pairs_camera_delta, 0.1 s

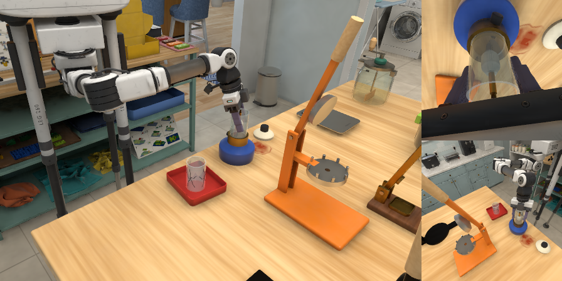R 101 -56 1112, 29 85 44, 25 -51 82, 58. Camera 1565, 4 -85 -53

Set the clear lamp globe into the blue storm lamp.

position x=+0 y=+0 z=+0 grip=+19
